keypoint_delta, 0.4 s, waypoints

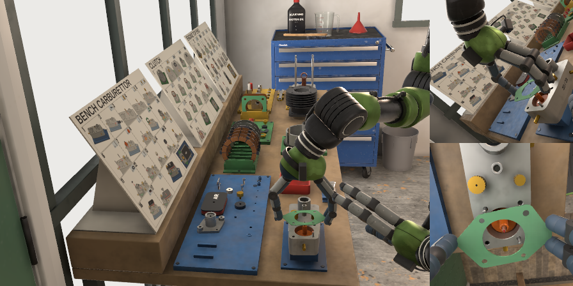R 155 511 849, 2 100 -1, 98 -2 -18, 84, tips 0 -51 145, 12 50 146, -12 50 147. L 235 445 735, -56 -6 82, 50 76 40, 126, tips 0 75 145, 12 -74 147, -12 -74 147. Base. Camera 608, -2 37 93, 100 6 0

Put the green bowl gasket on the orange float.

R502515501512500498483502502t500503500i500497500m500498500 L500500500500500500500500500 B500500500
